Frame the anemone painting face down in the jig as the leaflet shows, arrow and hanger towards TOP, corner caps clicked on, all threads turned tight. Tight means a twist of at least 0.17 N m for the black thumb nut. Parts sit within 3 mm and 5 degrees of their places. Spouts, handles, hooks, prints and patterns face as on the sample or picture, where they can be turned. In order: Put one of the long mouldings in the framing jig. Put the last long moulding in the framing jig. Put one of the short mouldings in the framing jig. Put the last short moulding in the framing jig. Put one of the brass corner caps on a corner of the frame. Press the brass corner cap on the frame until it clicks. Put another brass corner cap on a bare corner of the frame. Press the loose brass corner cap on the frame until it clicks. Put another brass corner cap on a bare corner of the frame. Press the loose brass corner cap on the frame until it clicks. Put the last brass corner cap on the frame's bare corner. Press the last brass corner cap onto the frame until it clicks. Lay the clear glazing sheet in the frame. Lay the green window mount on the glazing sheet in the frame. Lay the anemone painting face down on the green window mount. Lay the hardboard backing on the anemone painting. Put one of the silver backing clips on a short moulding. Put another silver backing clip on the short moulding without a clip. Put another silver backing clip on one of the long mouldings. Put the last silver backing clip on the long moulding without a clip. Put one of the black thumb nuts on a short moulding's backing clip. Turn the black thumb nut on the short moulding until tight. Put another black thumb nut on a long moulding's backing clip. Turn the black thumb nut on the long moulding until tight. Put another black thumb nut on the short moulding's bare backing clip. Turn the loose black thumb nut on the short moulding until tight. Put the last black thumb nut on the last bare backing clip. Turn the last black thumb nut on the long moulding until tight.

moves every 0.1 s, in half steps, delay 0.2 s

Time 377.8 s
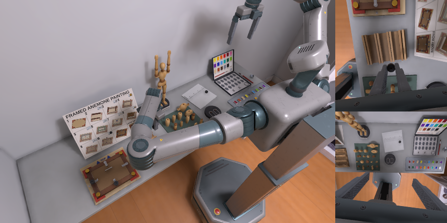C550 R594636491500600500588500547128e676587509 L485743421500600500431500572023e481668338

L412496391500448500500e544456423
L412500391500448500500e541464435
L412506393500448502500
L417522400500448502500
L423540406500448502500
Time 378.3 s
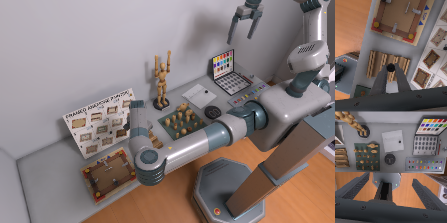C550 R594636491500600500588500547128e676587509 L467744400501600500410500544023e490658321

L430562415500448500500
L438576421500450500500
L447574434498456502500
L460562449498466502500
L476540468500478502500
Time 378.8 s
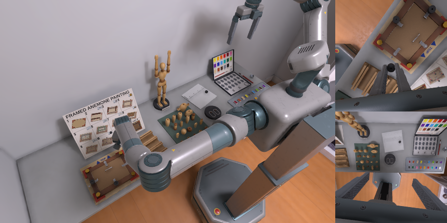C550 R594636491500600500588500547128e676587509 L453754382501600501401501510023e495654315

hold
hold
hold
hold
hold
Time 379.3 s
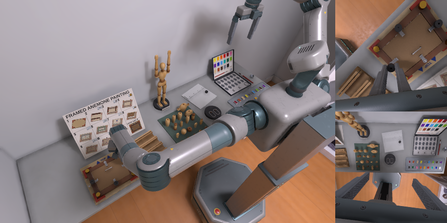C550 R594636491500600500588500547128e676587509 L449761377500600500400500497023e494654316

hold
hold
L504496502
hold
hold
L504498500
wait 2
L502514506
L501530514
